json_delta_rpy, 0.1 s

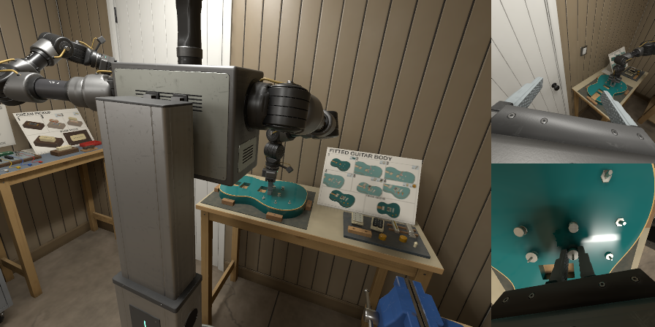R 514 -122 922, 0 0 -100, -98 -19 0, 19. L 346 530 1435, 75 -59 -29, -66 -71 -25, 110. Base. Camera -499 -392 1422, 88 35 -33, 39 -92 6

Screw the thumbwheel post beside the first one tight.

{"right": {"rotation": {"roll": 0.0, "pitch": 0.0, "yaw": -11.6}, "grip": 0.08}}
